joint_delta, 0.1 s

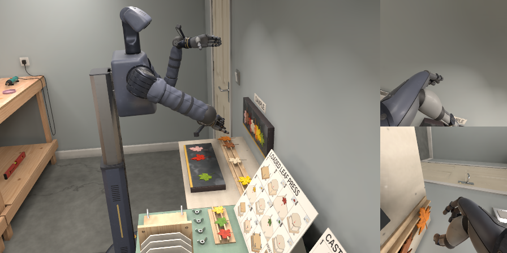R joints 58 -3 -107 72 -11 -40 27, 537 196 74, 81 -2 -58, 3 100 1, 35, tips 15 12 124, 14 81 125, 6 44 74, -10 40 66, -21 39 59. L joints 30 33 23 131 77 -73 63, 463 224 579, 28 -94 -21, -93 -20 -32, 96, tips 15 12 123, 21 -106 124, 4 -106 125, -13 -107 122, -28 -104 102. Torso joints 855. Camera 45 -1626 857, 14 92 -37, 98 -17 -5

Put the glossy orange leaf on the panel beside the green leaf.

R467499537458533547462501t500500500i501500500m500500499r500500499l500500500 L501500499500500500500500
